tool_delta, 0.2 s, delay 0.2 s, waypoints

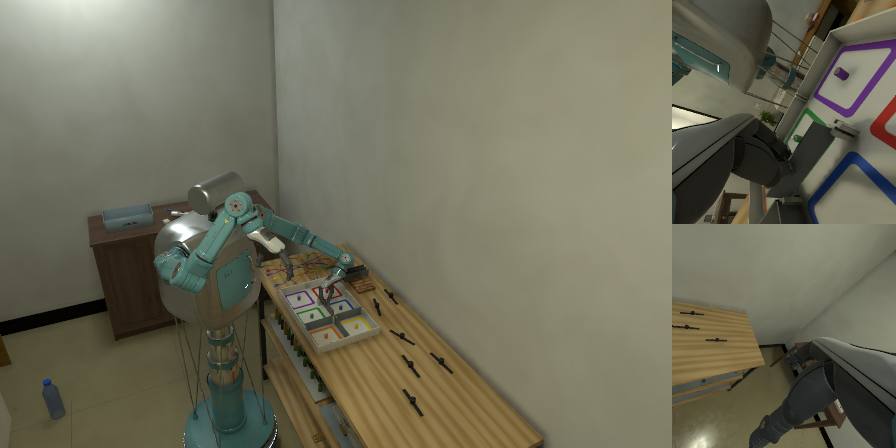R -165 767 1178, 0 100 0, 88 0 -48, 96, tips 15 -12 123, 21 106 124, 4 106 125. L -7 1335 1777, 5 93 -36, 89 12 43, 0, tips 15 -41 123, 21 -52 125, 5 -53 125. Base. Camera 1406, 1 46 89, 100 -3 0

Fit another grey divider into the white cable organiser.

R500500499 L504502512500500500500t506459473i498528483m500516490 B500500500
